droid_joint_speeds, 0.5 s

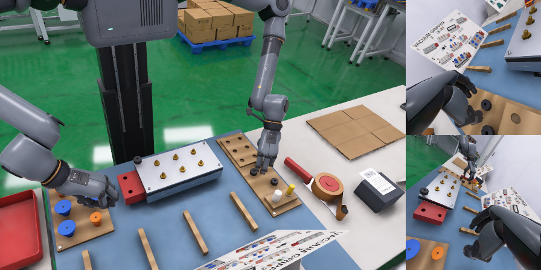R joints 45 82 -73 114 104 -31 -44, 476 -236 183, 0 1 -100, 35 94 0, 39, tips 17 19 123, 26 74 125, 6 75 124, -13 40 67. L joints 23 76 -75 101 36 -7 30, 471 321 73, 1 -1 -100, -82 58 -1, 39, tips 16 -19 123, 26 -74 124, 6 -75 125, -13 -40 66. Torso joints 859. Base. Camera 937 -230 821, -62 39 -68, 46 88 9

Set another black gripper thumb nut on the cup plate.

[0.00, 0.00, 0.00, 0.00, 0.00, 0.00, 0.00, 0.59, 0.000, 0.000, 0.000, 0.000, 0.000, 0.000, 0.000, 0.000, 0.000, 0.000, 0.000, 0.000, 0.02, -0.05, -0.04, -0.07, 0.02, 0.03, -0.02, 0.59, 0.000, 0.000, 0.000, 0.000, 0.000, 0.000, 0.000, 0.000, 0.000, 0.000, 0.000, 0.000, 0.000, 0.000, 0.000, 0.000]
